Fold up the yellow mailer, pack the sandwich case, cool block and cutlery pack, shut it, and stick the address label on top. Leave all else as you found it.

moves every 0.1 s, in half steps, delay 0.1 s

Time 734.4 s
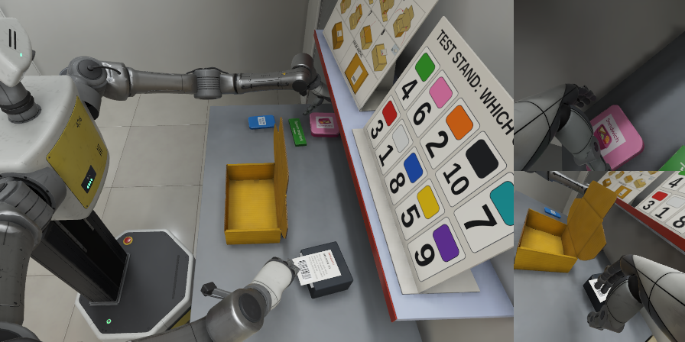C551 R509693318511598514561483578043t514521634i524581635m507581636r489581631e425599259 L568715491500600498400501505104t507524627i525373625m506372624r489370621e454676491

L501522504t499499501i500502501m500501501
Lt500500499i500500499m501500500
Li500499499m501500500
Li500498499m500499499
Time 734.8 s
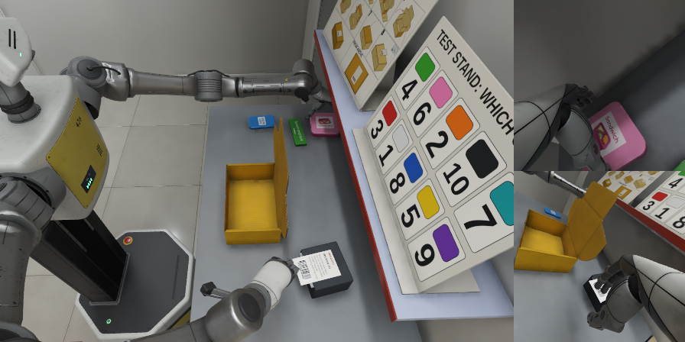C551 R509693319511598514561483578043t514521634i524581635m507581636r489581631e424599259 L569719492502600500400502503104t507524627i525373624m507371625r489370621e455676488

Lt500502499
L496506499t500497501i500502502m499503503r500503502
R498498501 L496522499t501495501i500504503m500504503r500505504
L496536499i500504503m500505503
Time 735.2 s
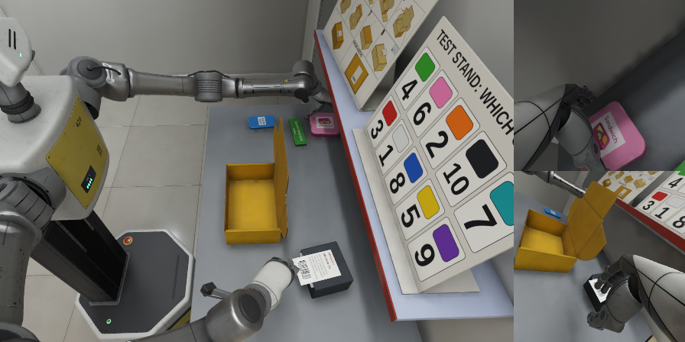C551 R509693318511598514561483578043t514521634i524581635m507581636r489581631e425599259 L569721492502600500400502503104t507524626i525372625m506372626r489372622e455676488

L496540499t501496502i500505504m500505504r500505503
L496530499t500496502i500504503m500505503r500505503
L496514501t500496502i500505503m500505503r500505503
Lt500499500i500506503m500505503r500504503
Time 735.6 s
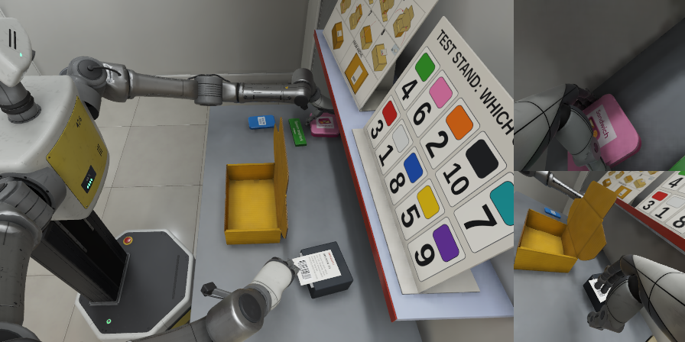C551 R509693319511598514561483578043t514521634i524581635m507581636r489581631e425599259 L569728492502600500400502503104t508518629i525378629m506379630r489378626e455679485

Li500505503m500504503r500504503
Lt500499501i500504503m500504503r500505503
Lt500496503i500504503m500505503r500505503
Li500506503m500506502r500506502
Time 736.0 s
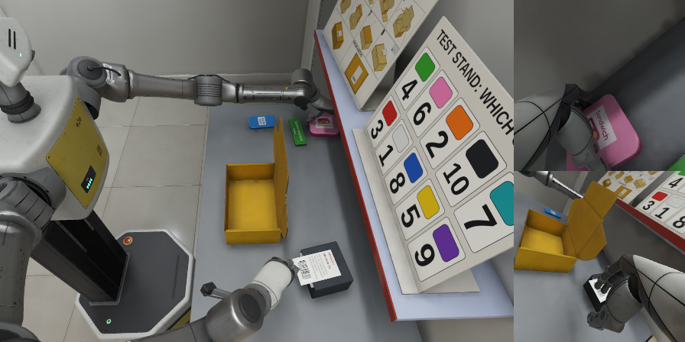C551 R509693319511598514561483578043t514521634i524581635m507581636r489581631e425599259 L569728492502600500400502503104t508517629i525383633m506384634r489384630e455679485

Lt500500499i500503501m500506501r500506501
Lm500506500r500505500
Lm500505500r500505500
L496500501m500506500r500505500
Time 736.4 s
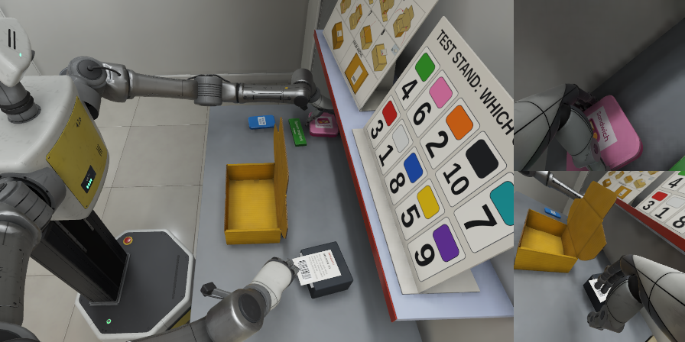C551 R509693318511598514561483578043t514521634i524581635m507581636r489581631e425599259 L569728492502600500400502503104t508518628i525385634m506389635r489391631e455679485

Lm500506501r499500500
Lm500506501r500499500
Lm500506501
Li500501500m500501500
Lt500491503i500506502m500503501r500502500
Lt500483505i500510503m500506501r500503501
Lt500477505i499513504m500509501r500504501
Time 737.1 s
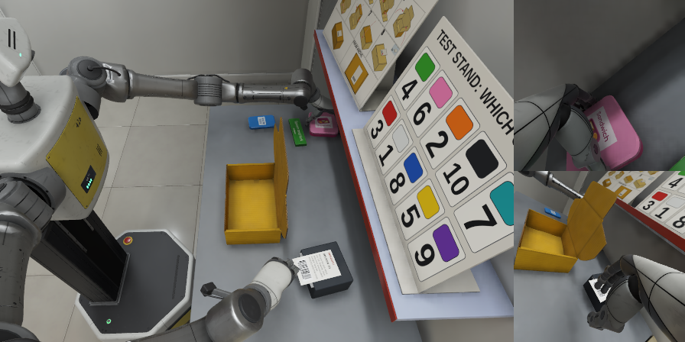C551 R509693318511598514561483578043t514521634i524581635m507581636r489581631e425599259 L569728492502600500400502503104t508516629i525386634m506392635r489391631e455679486

L496488501t499480503i499514503r500505501
L494464499t499482503i499516504m500511500
L477448492500506500500t499483502
L441450481500516500500t498483502m500512500
